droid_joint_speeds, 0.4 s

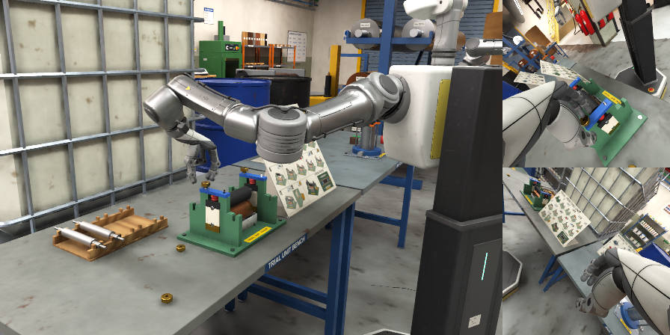R joints 81 123 -73 127 136 -58 -40, 408 -448 351, 0 0 -100, 57 82 0, 34, tips 14 26 134, 25 76 136, 7 76 136, -11 76 131. L joints -44 71 55 98 121 -101 -83, 231 669 203, 1 -1 -100, -30 95 -1, 37, tips 14 -24 134, 26 -77 136, 7 -78 135, -11 -43 71. Torso joints 719. Base. Camera -851 1033 539, 87 -42 -26, -42 -91 2

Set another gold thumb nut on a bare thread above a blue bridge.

[0.00, 0.00, 0.01, -0.01, 0.00, -0.01, 0.00, 0.67, 0.000, 0.000, 0.000, 0.000, 0.000, 0.000, 0.000, 0.000, 0.000, 0.000, 0.000, 0.000, -0.24, -0.28, 0.24, -0.36, -0.18, -0.04, -0.16, 0.60, 0.000, 0.000, 0.000, 0.000, 0.000, 0.000, 0.000, 0.000, 0.000, 0.000, 0.000, 0.000, -0.004, 0.000, 0.000, 0.000]
